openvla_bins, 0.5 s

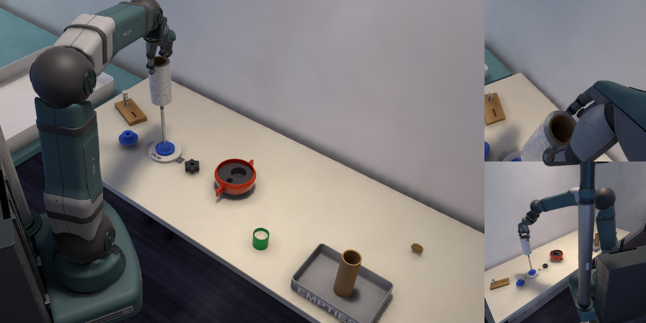R -218 -257 1372, -20 67 71, 44 -59 68, 34, tips 15 13 124, 15 80 125, 6 45 63. Base. Camera 1050, 4 -74 -67

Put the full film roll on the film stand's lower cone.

124 185 180 128 128 128 50 128 128 128 128 128 128 128 128 128 128 128 128
